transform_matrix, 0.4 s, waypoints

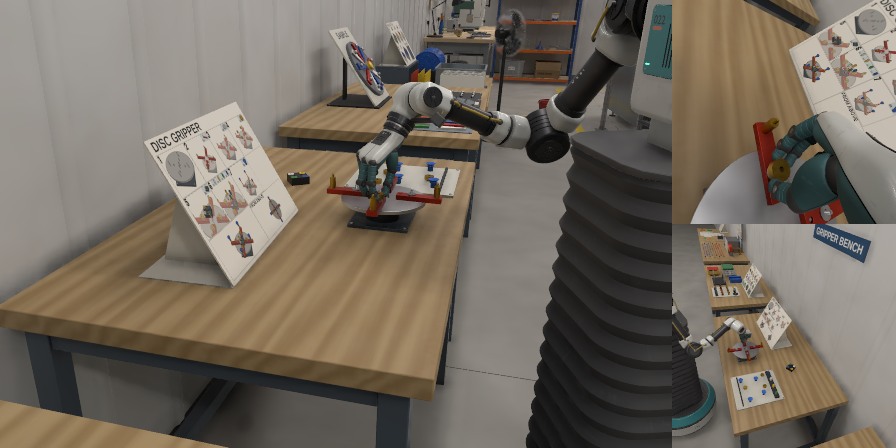R 469 -319 910, -1 -1 -100, 85 52 -1, 19, tips 14 29 124, 24 63 125, 6 63 125, -10 40 60, -21 40 54. Base. Camera 680 933 1327, -9 -93 -36, -100 9 1
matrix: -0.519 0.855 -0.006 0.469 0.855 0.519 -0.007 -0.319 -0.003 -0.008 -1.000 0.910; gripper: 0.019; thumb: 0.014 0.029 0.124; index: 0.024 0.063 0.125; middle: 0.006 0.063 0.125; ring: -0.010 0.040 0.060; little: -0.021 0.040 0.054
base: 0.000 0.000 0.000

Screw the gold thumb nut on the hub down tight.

matrix: -0.263 0.965 -0.003 0.469 0.965 0.263 -0.002 -0.319 -0.001 -0.004 -1.000 0.910; gripper: 0.004; thumb: 0.017 0.044 0.120; index: 0.023 0.056 0.124; middle: 0.006 0.055 0.122; ring: -0.010 0.041 0.056; little: -0.021 0.041 0.052
